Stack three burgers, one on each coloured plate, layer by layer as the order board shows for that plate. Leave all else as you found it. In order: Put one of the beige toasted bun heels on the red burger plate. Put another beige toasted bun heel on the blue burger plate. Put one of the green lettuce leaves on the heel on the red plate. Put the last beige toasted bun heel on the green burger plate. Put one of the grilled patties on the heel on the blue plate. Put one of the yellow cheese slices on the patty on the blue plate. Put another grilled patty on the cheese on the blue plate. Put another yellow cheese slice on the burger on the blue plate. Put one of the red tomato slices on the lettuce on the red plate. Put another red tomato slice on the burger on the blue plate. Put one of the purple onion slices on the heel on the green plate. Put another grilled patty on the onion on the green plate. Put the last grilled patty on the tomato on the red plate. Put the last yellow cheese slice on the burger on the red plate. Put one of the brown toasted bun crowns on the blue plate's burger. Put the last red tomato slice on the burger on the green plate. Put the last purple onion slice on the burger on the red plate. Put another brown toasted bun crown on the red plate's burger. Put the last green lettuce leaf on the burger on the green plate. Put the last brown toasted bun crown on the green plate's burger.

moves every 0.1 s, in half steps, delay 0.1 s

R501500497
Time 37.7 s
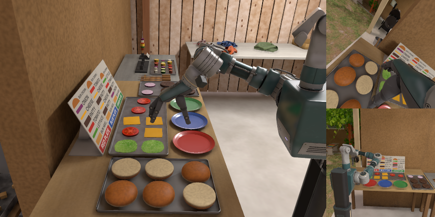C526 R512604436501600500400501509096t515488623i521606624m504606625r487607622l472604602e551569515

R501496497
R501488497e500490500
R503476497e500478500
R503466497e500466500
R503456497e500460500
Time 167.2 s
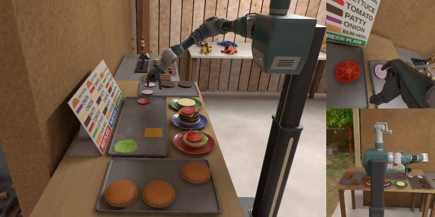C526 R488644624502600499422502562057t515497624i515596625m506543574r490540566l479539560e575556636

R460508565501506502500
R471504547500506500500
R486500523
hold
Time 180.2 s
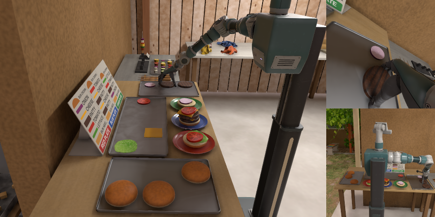C526 R512660672498600501407498536096t515488623i521603625m504604624r487600622l472600605e593556644

Rt501507503i500497502m500501502
Rt501513504i500493503m500499502r500498500l501500500
Rt500514503i500491502
Rt500513503i499491502
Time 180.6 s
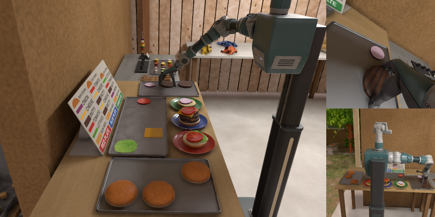C526 R512659672498600501407498536096t515490624i522604625m504604625r487599622l473598606e593556644

R506504492t500513503i499491502m500497501r500499500
Rt500514503i499490502m500496500r500498500l499499501
hold
hold
R505502490
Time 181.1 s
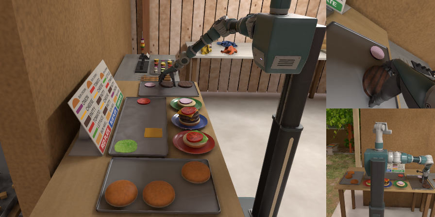C526 R512660672498600501407498536096t515491624i521602625m504603625r487597622l472597606e593556644

R507496489r500498500
R507480489l501499500
R508462485t501514503
R513444462
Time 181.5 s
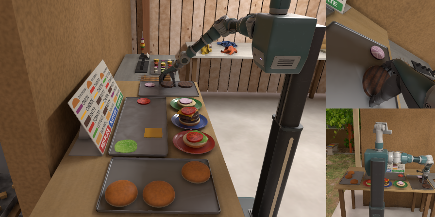C526 R512656671499600501407499536094t514492624i521601625m504601625r487597622l473596606e596554645

R522440438
R528454416
R532476402
R534490395
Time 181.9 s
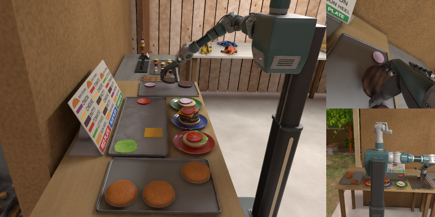C526 R518647656499600501407498536094t515492624i521601625m504601625r487597621l473596606e607549647

R534492395
R534492395
R536492394
R536490394499500498500
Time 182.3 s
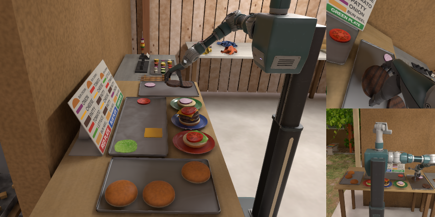C526 R525646635499600501407498536094t515492624i521601625m504601625r487597621l473596606e611548647

R536492394
R534492395
R534492395
R534492395
